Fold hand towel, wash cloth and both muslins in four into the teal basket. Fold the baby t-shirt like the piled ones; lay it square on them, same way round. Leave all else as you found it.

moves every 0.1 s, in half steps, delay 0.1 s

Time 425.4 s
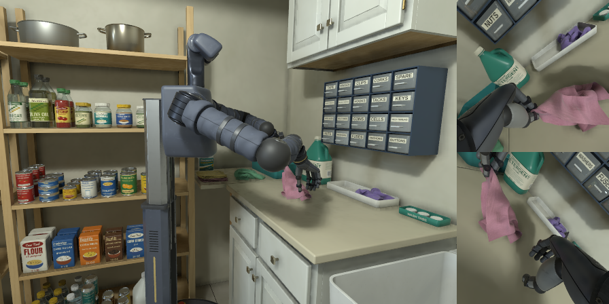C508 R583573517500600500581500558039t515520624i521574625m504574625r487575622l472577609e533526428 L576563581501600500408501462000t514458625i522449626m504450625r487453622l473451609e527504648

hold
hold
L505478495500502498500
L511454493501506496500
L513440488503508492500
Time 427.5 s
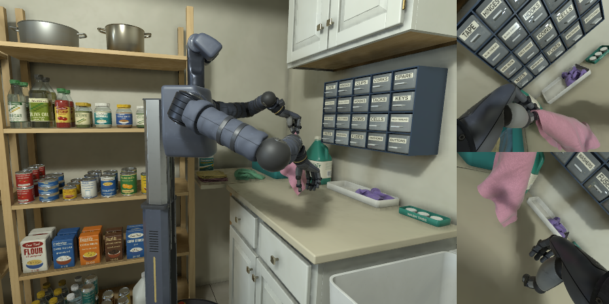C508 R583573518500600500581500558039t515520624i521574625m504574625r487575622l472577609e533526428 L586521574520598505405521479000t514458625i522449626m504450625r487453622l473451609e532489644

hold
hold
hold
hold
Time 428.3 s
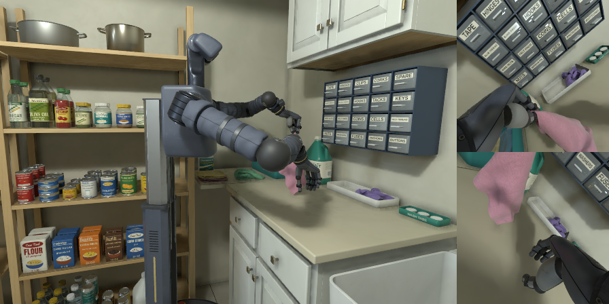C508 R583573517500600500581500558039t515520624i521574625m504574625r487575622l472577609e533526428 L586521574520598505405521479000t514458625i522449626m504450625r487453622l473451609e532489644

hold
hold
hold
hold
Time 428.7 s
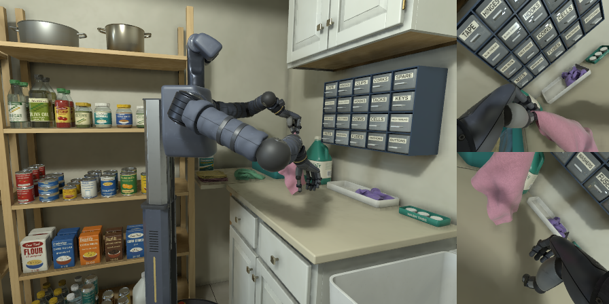C508 R583573518500600500581500558039t515520624i521574625m504574625r487575622l472577609e533526428 L586521574520598505405521479000t514458625i522449626m504450625r487453622l473451609e532489644

hold
hold
hold
hold
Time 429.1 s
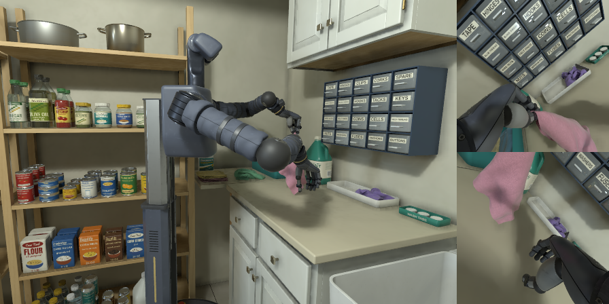C508 R583573518500600500581500558039t515520624i521574625m504574625r487575622l472577609e533526428 L586521574520598505405521479000t514458625i522449626m504450625r487453622l473451609e532489644

hold
hold
hold
hold
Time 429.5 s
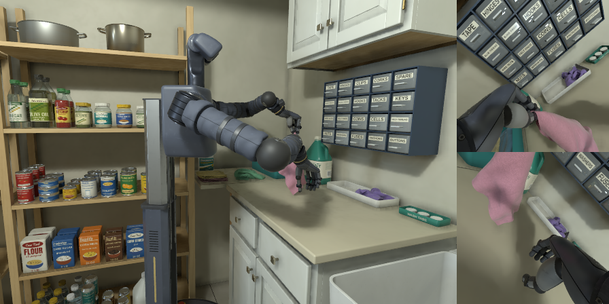C508 R583573518500600500581500558039t515520624i521574625m504574625r487575622l472577609e533526428 L586521574520598505405521479000t514458625i522449626m504450625r487453622l473451609e532489644

hold
hold
hold
hold
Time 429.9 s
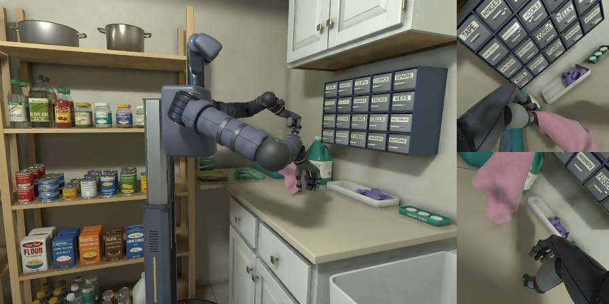C508 R583573518500600500581500558039t515520624i521574625m504574625r487575622l472577609e533526428 L586521574520598505405521479000t514458625i522449626m504450625r487453622l473451609e532489644

hold
hold
hold
hold
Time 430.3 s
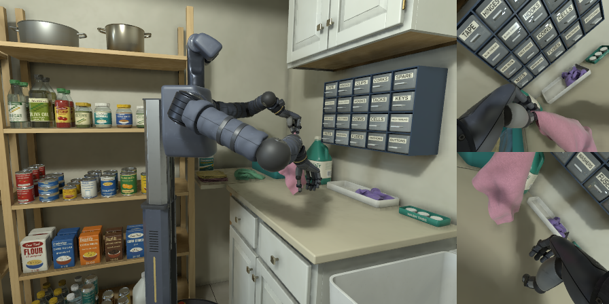C508 R583573518500600500581500558039t515520624i521574625m504574625r487575622l472577609e533526428 L586521574520598505405521479000t514458625i522449626m504450625r487453622l473451609e532489644

hold
hold
hold
hold
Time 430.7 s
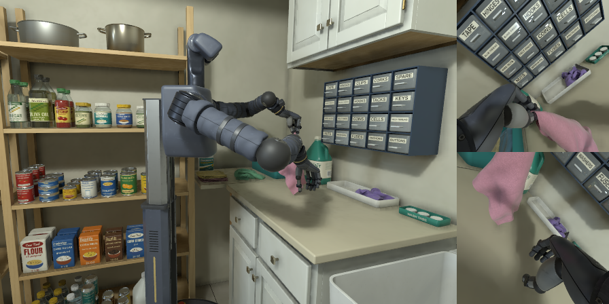C508 R583573518500600500581500558039t515520624i521574625m504574625r487575622l472577609e533526428 L586521574520598505405521479000t514458625i522449626m504450625r487453622l473451609e532489644

hold
hold
L500498504498492500500
L503498508496482502500
L503498508496478502500
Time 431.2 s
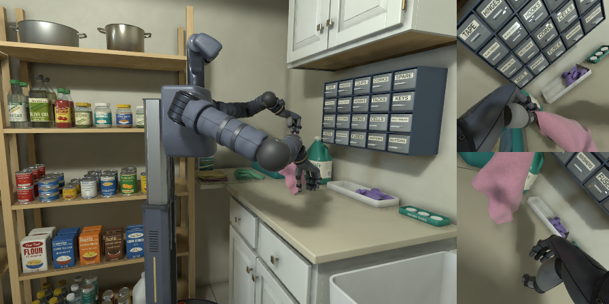C508 R583573518500600500581500558039t515520624i521574625m504574625r487575622l472577609e533526428 L586521574520598505405521476000t514458625i522449626m504450625r487453622l473451609e533489644

L503498508499476504500e516490486
L503498510499474504500e516486484
L503496512497472504500
L501498512497470504500e514488486
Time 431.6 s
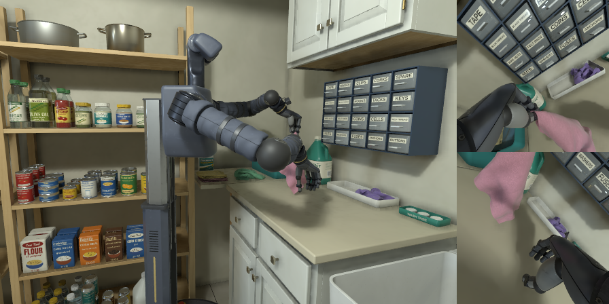C508 R583573517500600500581500558039t515520624i521574625m504574625r487575622l472577609e533526428 L587520576517598506410518459000t514458625i522449626m504450625r487453622l473451609e536488641

L504498514497468504500e512478486
L504496514496468502500e510472485
L504496514496468502500e508470485
L504496514497468504500e508472485
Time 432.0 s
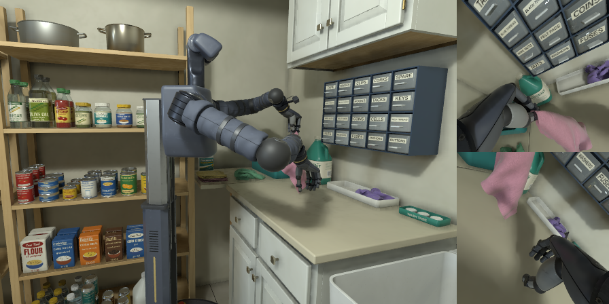C508 R583573518500600500581500558039t515520624i521574625m504574625r487575622l472577609e533526428 L587520579512599506422513439000t514458625i522449626m504451625r487453622l473451609e539484638

L504496514495468505500e506472485
L504498514495466505500e506474485
L504498514497466504500e508476483
L504496514497468504500e504474485
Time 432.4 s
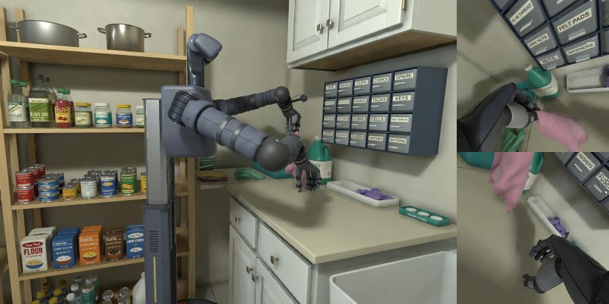C508 R583573518500600500581500558039t515520624i521574625m504574625r487575622l472577609e533526428 L588519582508600505439509421000t514458625i522449626m504451625r487453622l473451609e540478635

L504496514497470504500e501470488
L503496512497470504500e501470488
L503498512497472504500e501474488
L503498512496474502500e501480490
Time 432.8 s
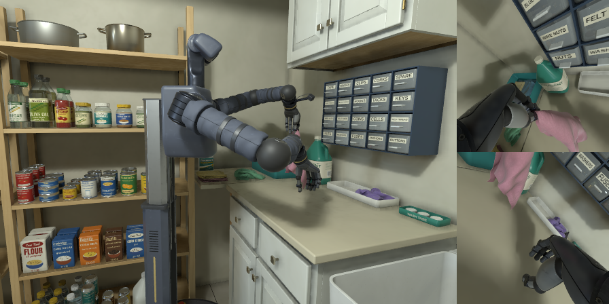C508 R583573518500600500581500558039t515520624i521574625m504574625r487575622l472577609e533526428 L589519585504600503459505409000t514458625i522449626m504451625r487453622l473451609e541472632

L503498512496474502500e499482492
L503498510497476504500e499478490
L501498508496480502500e499478490
L500498504e497484494
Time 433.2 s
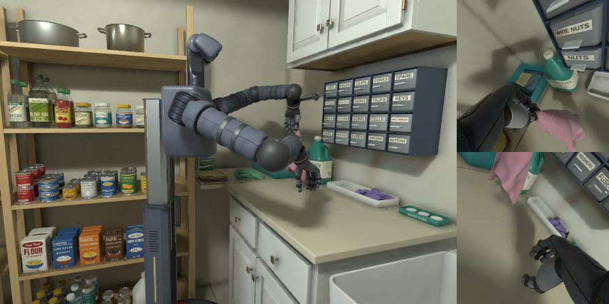C508 R583573518500600500581500558039t515520624i521574625m504574625r487575622l472577609e533526428 L589518587501600501477501403000t514458625i522449626m504451625r487453622l473451609e541467629

L500498502500496500500
hold
L500500500
hold
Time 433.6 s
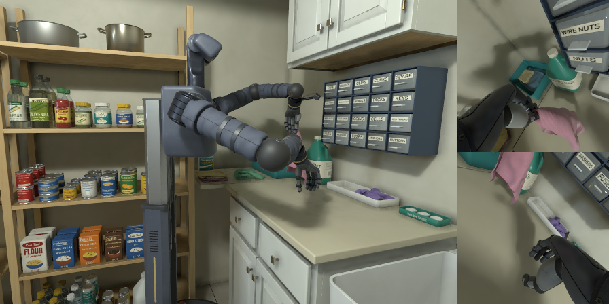C508 R583573517500600500581500558039t515520624i521574625m504574625r487575622l472577609e533526428 L590518588500600500482500402000t514458625i522449626m504451625r487453622l473451609e540465629

hold
hold
hold
hold
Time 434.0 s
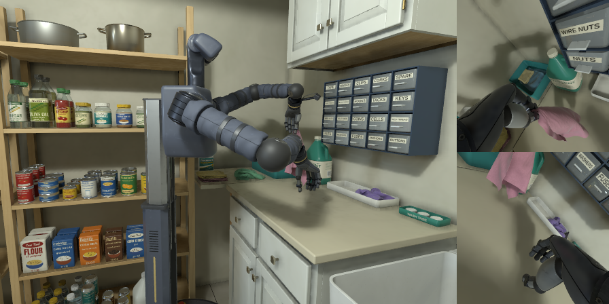C508 R583573518500600500581500558039t515520624i521574625m504574625r487575622l472577609e533526428 L590518588500600500482500402000t514458625i522449626m504451625r487453622l473451609e540465629

hold
hold
hold
hold
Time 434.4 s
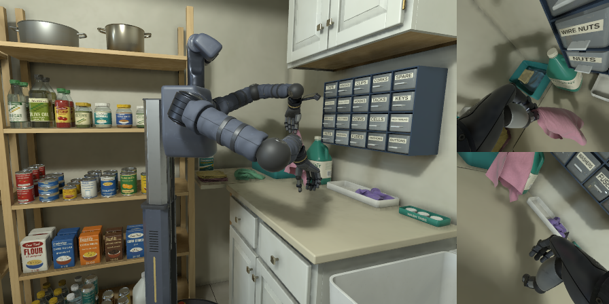C508 R583573518500600500581500558039t515520624i521574625m504574625r487575622l472577609e533526428 L590518588500600500482500402000t514458625i522449626m504451625r487453622l473451609e540465629

hold
hold
hold
hold
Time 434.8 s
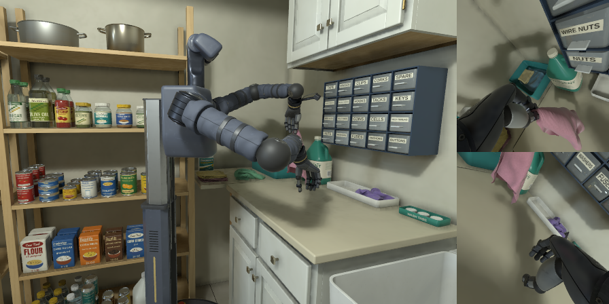C508 R583573518500600500581500558039t515520624i521574625m504574625r487575622l472577609e533526428 L590518588500600500482500402000t514458625i522449626m504451625r487453622l473451609e540465629

hold
hold
hold
hold
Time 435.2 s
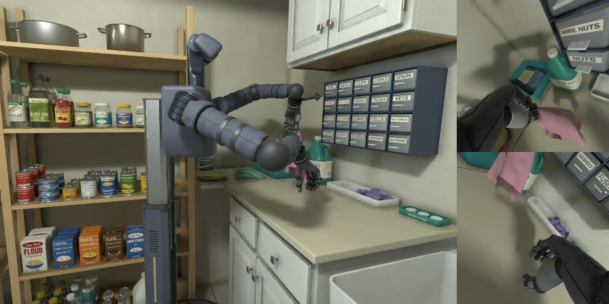C508 R583573518500600500581500558039t515520624i521574625m504574625r487575622l472577609e533526428 L590518588500600500482500402000t514458625i522449626m504451625r487453622l473451609e540465629

hold
hold
hold
hold
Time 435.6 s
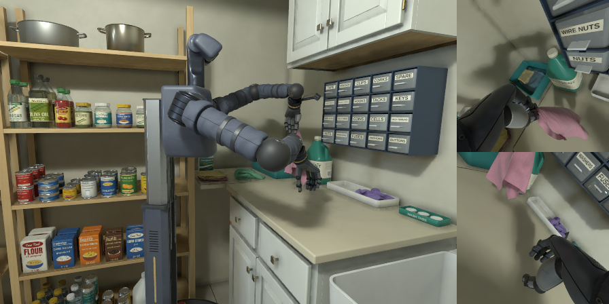C508 R583573518500600500581500558039t515520624i521574625m504574625r487575622l472577609e533526428 L590518588500600500482500402000t514458625i522449626m504451625r487453622l473451609e540465629

hold
hold
hold
hold
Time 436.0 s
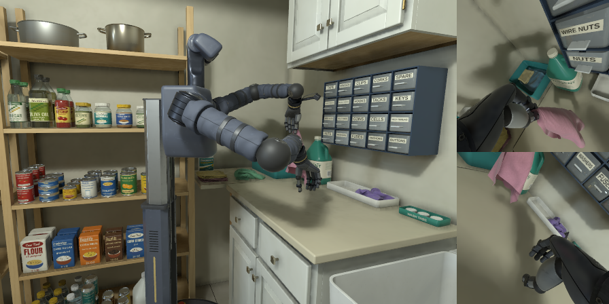C508 R583573518500600500581500558039t515520624i521574625m504574625r487575622l472577609e533526428 L590518588500600500482500402000t514458625i522449626m504451625r487453622l473451609e540465629

hold
hold
hold
hold
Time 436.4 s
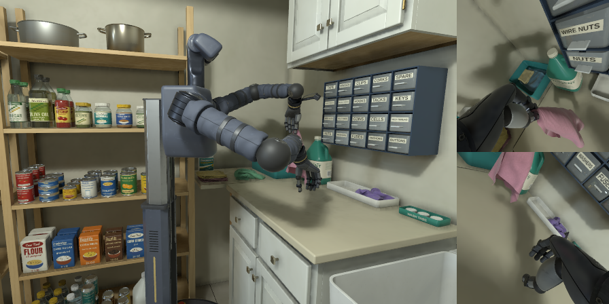C508 R583573518500600500581500558039t515520624i521574625m504574625r487575622l472577609e533526428 L590518588500600500482500402000t514458625i522449626m504451625r487453622l473451609e540465629

hold
hold
hold
hold
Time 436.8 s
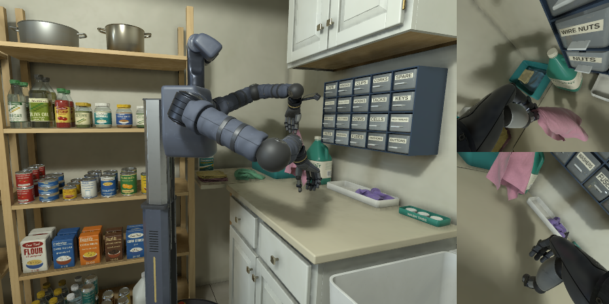C508 R583573518500600500581500558039t515520624i521574625m504574625r487575622l472577609e533526428 L590518588500600500482500402000t514458625i522449626m504451625r487453622l473451609e540465629

hold
hold
hold
hold
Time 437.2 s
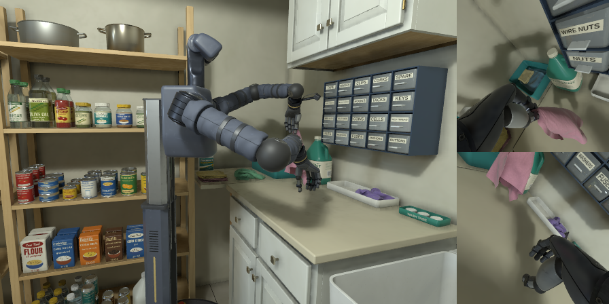C508 R583573518500600500581500558039t515520624i521574625m504574625r487575622l472577609e533526428 L590518588500600500482500402000t514458625i522449626m504451625r487453622l473451609e540465629

hold
hold
hold
hold
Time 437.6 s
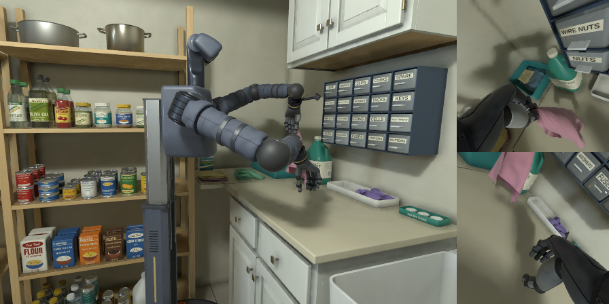C508 R583573518500600500581500558039t515520624i521574625m504574625r487575622l472577609e533526428 L590518588500600500482500402000t514458625i522449626m504451625r487453622l473451609e540465629

hold
hold
hold
hold
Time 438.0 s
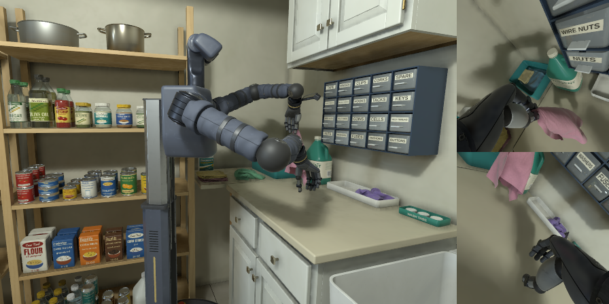C508 R583573518500600500581500558039t515520624i521574625m504574625r487575622l472577609e533526428 L590518588500600500482500402000t514458625i522449626m504451625r487453622l473451609e540465629

hold
hold
hold
hold
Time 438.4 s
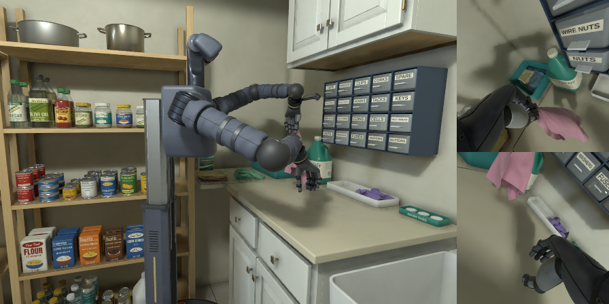C508 R583573518500600500581500558039t515520624i521574625m504574625r487575622l472577609e533526428 L590518588500600500482500402000t514458625i522449626m504451625r487453622l473451609e540465629

hold
hold
hold
hold
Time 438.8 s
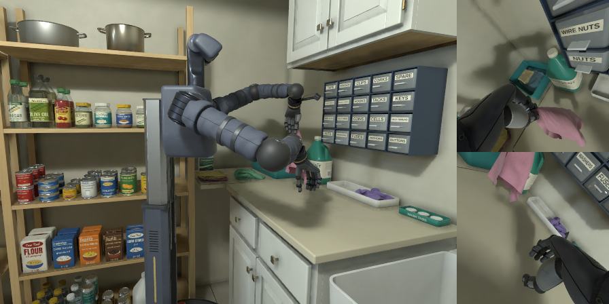C508 R583573518500600500581500558039t515520624i521574625m504574625r487575622l472577609e533526428 L590518588500600500482500402000t514458625i522449626m504451625r487453622l473451609e540465629

hold
R495498507504506503500i500499500r500499500l500499500
R490494513511514505500
R486492520515518506500
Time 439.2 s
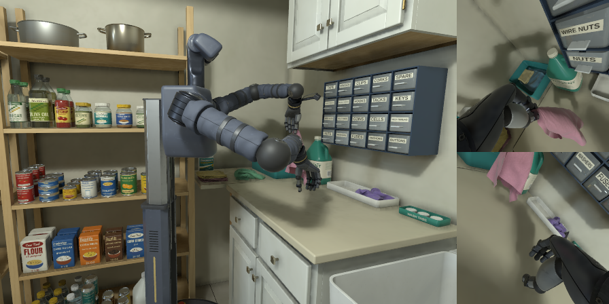C508 R583573518499600501582500557039t515520624i521574625m504574625r487575622l472577609e533526428 L590518588500600500482500402000t514458625i522449626m504451625r487453622l473451609e540465629

R485492522517518506500
R485490524519518508500
R485490526519520508500
R487490528519522508500
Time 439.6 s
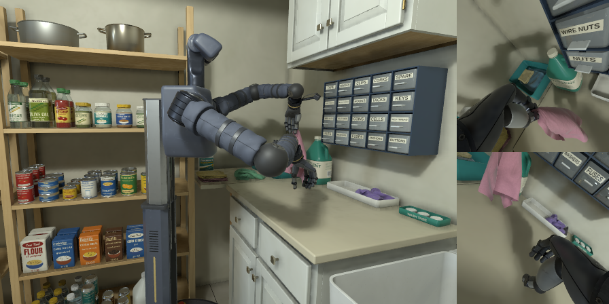C508 R580571523495599514589498545039t515520624i521573625m504574625r487574622l472576609e532530429 L590518588500600500482500402000t514458625i522449626m504451625r487453622l473451609e540465629

R486490530521522509500
R488490530521524509500
R486490532521524509500
R486488534523524507500
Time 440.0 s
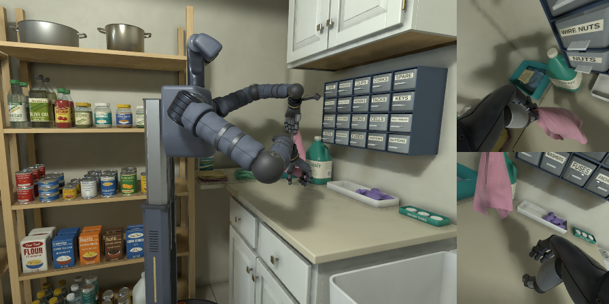C508 R577569530493595530596498529039t515520624i521573625m504574625r487574622l472576609e530536432 L590518588500600500482500402000t514458625i522449626m504451625r487453622l473451609e540465629

R488488536525524505500
R489488538524522501500e487532522
R489490538526522499500e483534522
R491490539528522497500
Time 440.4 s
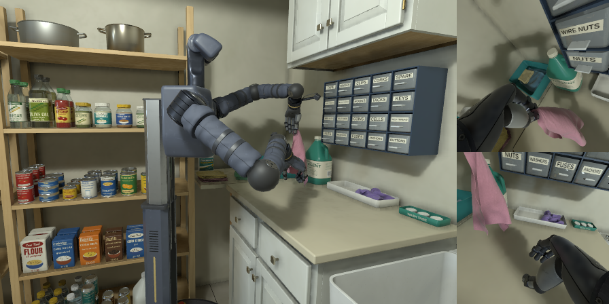C508 R574566538496588547599498512039t515520624i521573625m504574625r487574622l472576609e527543437 L590518588500600500482500402000t514458625i522449626m504451625r487453622l473451609e540465629

R491488541528522497500
R493488541526522497500
R497490541526522497500
R499490542526522497500
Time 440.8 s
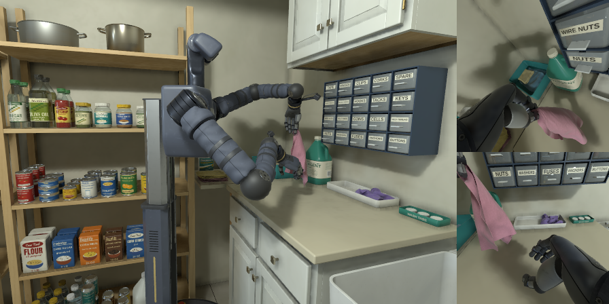C508 R573563548507577564600496494039t515520624i521573625m504574625r487574622l472576609e522552444 L590518588500600500482500402000t514458625i522449626m504451625r487453622l473451609e540465629

R499488544524520497500e478536549
R499490542524520497500e480530549
R501490542524520497500
R503490540522518497500
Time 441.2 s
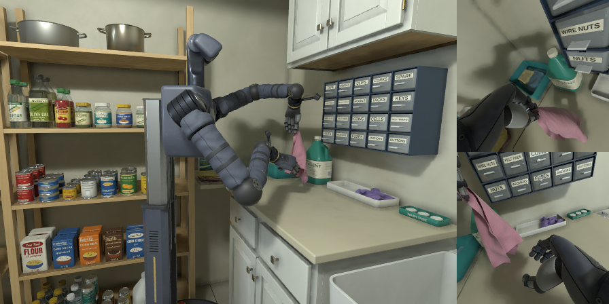C508 R573560557519563575598496478039t515520624i521573625m504574625r487574622l472576609e517560454 L590518588500600500482500402000t514458625i522449626m504451625r487453622l473451609e540465629

R503490538520516498500
R504492536518516498500
R504494532516514498500
R502496520510508499500
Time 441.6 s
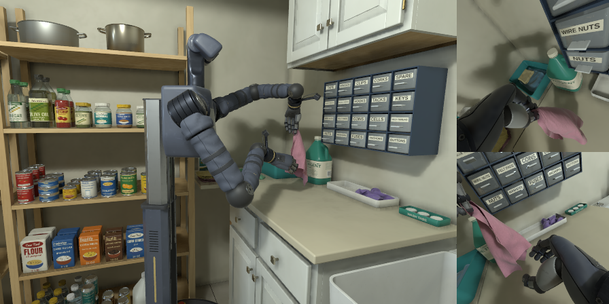C508 R575558566530551581594499465039t515520624i521573625m504574625r487574622l472576609e512565465 L590518588500600500482500402000t514458625i522449626m504451625r487453622l473451609e540465629

hold
hold
hold
hold
